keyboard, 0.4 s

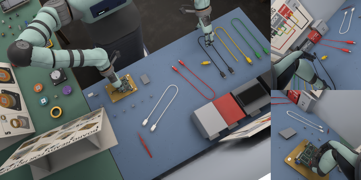R -168 977 319, 9 99 9, 41 5 -91, 0, tips 15 30 91, 16 46 92, 5 37 57. L 222 896 516, 0 100 0, -47 -1 88, 81, tips 13 10 103, 18 -89 104, 3 -90 105. Base. Camera 1000, -9 95 28, 100 10 0

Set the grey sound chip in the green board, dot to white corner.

R> f1 s2
